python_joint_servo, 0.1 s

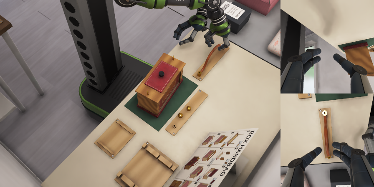R joints -39 21 57 -36 -54 -118, 539 77 907, 0 0 -100, -99 15 0, 28, tips 0 -23 146, 12 21 147, -12 22 146. L joints 11 7 42 76 -76 109, 361 79 841, -40 -72 -57, 79 -58 17, 32, tips 0 25 146, 12 -24 147, -12 -24 147. Torso joints 836. Base. Camera 763 -846 2039, -29 41 -86, 85 52 -4
right.servo_j([-0.672, 0.361, 0.999, -0.625, -0.942, -2.051])
right.gripper.move(0.028)
right.move_thumb(0.000, -0.023, 0.146)
right.move_index(0.012, 0.021, 0.147)
right.move_middle(-0.012, 0.022, 0.146)
left.servo_j([0.186, 0.125, 0.731, 1.334, -1.333, 1.902])
left.gripper.move(0.032)
left.move_thumb(0.000, 0.025, 0.146)
left.move_index(0.012, -0.024, 0.147)
left.move_middle(-0.012, -0.024, 0.147)
torso.move(0.836)
base.move(0.000, 0.000, 0.000)

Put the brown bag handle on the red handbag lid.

right.servo_j([-0.673, 0.381, 0.923, -0.652, -0.895, -2.006])
right.gripper.move(0.027)
right.move_index(0.012, 0.022, 0.146)
right.move_middle(-0.012, 0.021, 0.146)
